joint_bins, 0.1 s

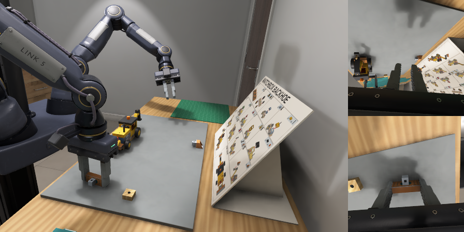R joints 23 33 27 112 -49 49 -47, 421 -227 25, 0 0 -100, -99 13 0, 50. L joints 53 29 43 100 9 44 -106, 504 240 137, 33 -63 -70, 94 25 23, 19. Torso joints 463. Base. Camera 686 -622 369, -17 92 -35, 98 21 7

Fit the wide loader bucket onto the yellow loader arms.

128 127 129 128 129 129 127 115 128 128 128 128 128 128 128 44 128 128 128 128
